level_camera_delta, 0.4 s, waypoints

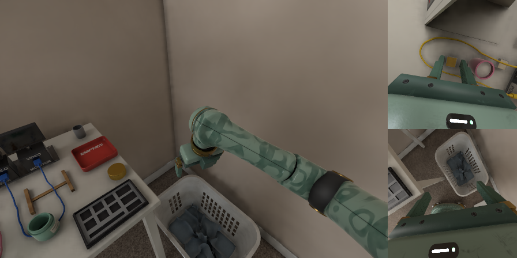R 9 448 374, -12 96 25, 91 0 42, 110. L -644 510 99, -23 94 -24, -72 0 69, 38. Base. Camera 542, 0 62 78, 100 0 0

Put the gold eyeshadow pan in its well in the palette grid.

R500500500 L501510500500499500500
